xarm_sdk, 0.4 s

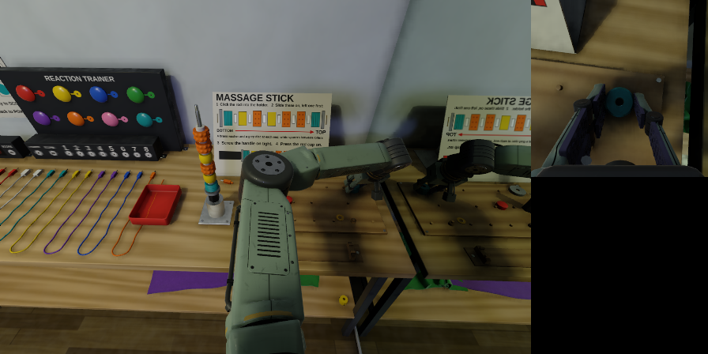R 912 -160 29, 47 14 -87, 29 -96 0, 37. Base. Head 11 42. Camera 238 17 623, 73 15 -67, 20 -98 0
arm.set_servo_cartesian([912.0, -160.0, 29.1, 179.9, -29.2, 16.9])
arm.set_gripper_position(260)
base.move(0.0, 0.0, 0.0)
head.move(11.5, 41.7)

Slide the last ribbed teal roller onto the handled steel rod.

arm.set_servo_cartesian([904.5, -141.8, 81.2, 179.9, -29.3, 17.4])
arm.set_gripper_position(220)
base.move(-0.1, 0.0, 0.0)
head.move(11.4, 41.7)
